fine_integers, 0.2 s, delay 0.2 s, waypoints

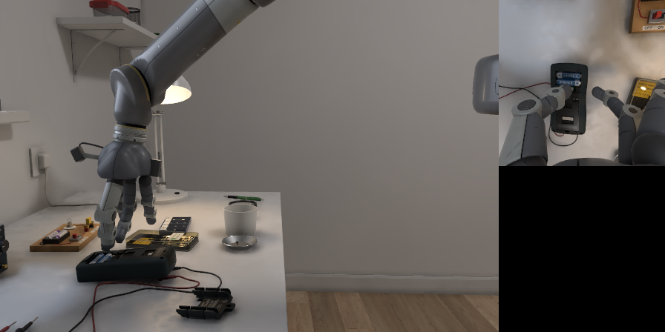R 657 470 67, 5 18 -98, 69 -72 -9, 36, tips 0 -30 176, 30 124 158, 0 28 178, -30 125 157. Camera -101 808 313, 74 -66 -15, -66 -75 0
65721,47007,6725,-27724,-11099,-1775,3565,0,-3046,17614,3034,12374,15792,0,2849,17807,-3034,12500,15676

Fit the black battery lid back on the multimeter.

63629,46194,10725,-27804,-11287,-1708,9379,0,-6083,17628,3034,12518,15722,0,5837,17823,-3034,12441,15708
